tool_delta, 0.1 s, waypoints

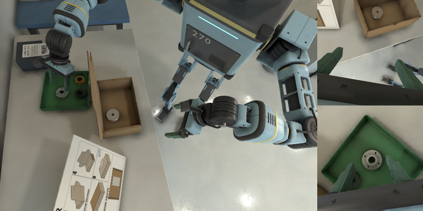R -334 785 472, -20 92 -34, -86 1 51, 65. L 142 657 275, -54 83 17, 30 0 95, 110. Base. Camera 859, 12 89 45, 99 -13 0

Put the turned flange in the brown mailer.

R491501554499505500500 L500499500500500500500 B500500500
